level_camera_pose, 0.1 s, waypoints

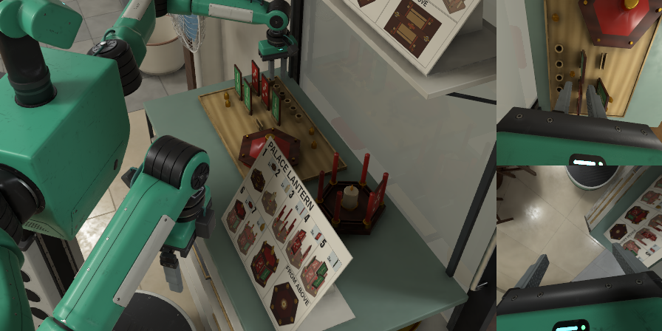R -111 756 562, 0 100 0, 31 0 95, 110. L 72 1039 1473, 1 100 0, -96 0 -28, 25. Base. Camera 2064, -1 70 72, 100 2 0
R472689391500600500531500595110 L518760618501600500404500472025 B500500500

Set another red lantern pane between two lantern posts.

L512762629500600500407500464025
